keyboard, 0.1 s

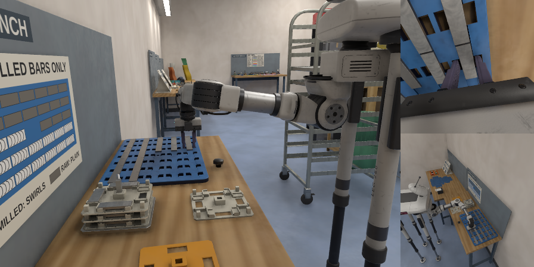R -59 355 1204, 0 100 0, 100 0 10, 32. Base. Camera 377, -1 24 97, 100 3 0

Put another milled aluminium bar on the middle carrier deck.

> x16
